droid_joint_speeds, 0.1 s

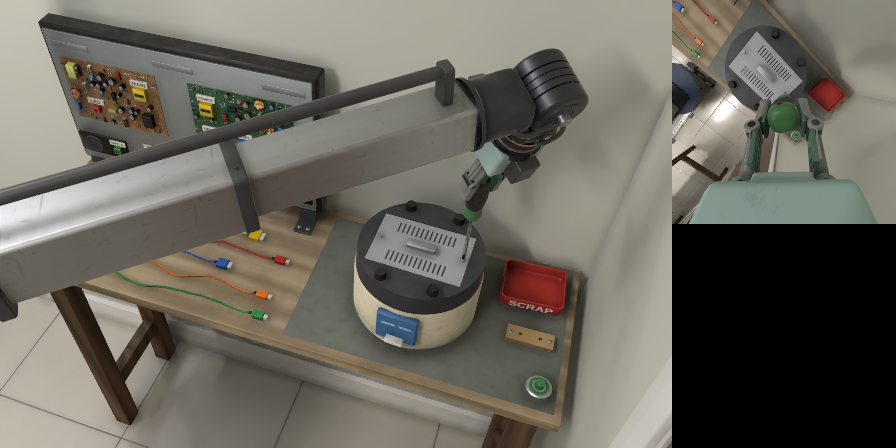R joints 49 94 235 236 20 -96 -94, 710 -644 315, 23 25 -94, 73 -68 0, 32. Torso joints 707. Base. Camera -15 -709 986, 63 25 -73, 37 -93 0

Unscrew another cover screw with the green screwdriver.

[-0.10, -0.01, 0.068, 0.068, -0.38, -0.55, -2.00, 1.00, 0.000, 0.000, 0.000, 0.00]
